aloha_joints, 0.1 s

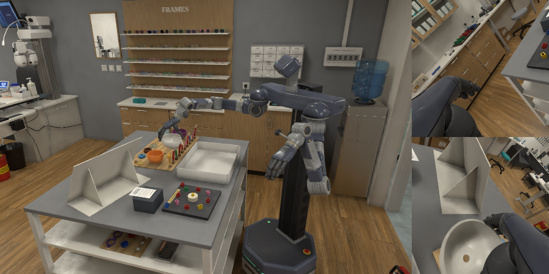R joints 59 90 -78 74 67 -70 33, 612 -402 1045, -1 0 -100, 96 -29 0, 96, tips 16 -24 117, 21 114 120, 4 110 123, -12 106 122, -28 103 103. L joints 52 41 -33 135 28 -114 19, 417 289 1064, 22 3 -98, -96 -17 -22, 96, tips 15 12 123, 21 -106 124, 4 -106 125, -13 -107 122, -28 -104 102. Torso joints 579. Base. Camera 1243 1047 1688, -48 -79 -38, -85 53 -2
[0.906, 0.714, -0.570, 2.350, 0.494, -1.984, 0.329, 1.00, 0.015, 0.012, 0.123, 0.021, -0.106, 0.124, 0.004, -0.106, 0.125, -0.013, -0.107, 0.122, -0.028, -0.104, 0.102, 1.029, 1.568, -1.366, 1.294, 1.167, -1.220, 0.583, 1.00, 0.016, -0.024, 0.117, 0.021, 0.114, 0.120, 0.004, 0.110, 0.123, -0.012, 0.106, 0.122, -0.028, 0.103, 0.103, 0.579, 0.000, 0.000, 0.000]

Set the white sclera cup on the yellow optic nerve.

[0.908, 0.712, -0.571, 2.351, 0.493, -1.983, 0.328, 1.00, 0.015, 0.012, 0.123, 0.021, -0.106, 0.124, 0.004, -0.106, 0.125, -0.013, -0.107, 0.122, -0.028, -0.104, 0.102, 0.933, 1.567, -1.372, 1.334, 1.109, -1.266, 0.715, 1.00, 0.012, -0.015, 0.119, 0.020, 0.097, 0.126, 0.004, 0.101, 0.125, -0.012, 0.103, 0.122, -0.028, 0.103, 0.103, 0.579, 0.000, 0.000, 0.000]
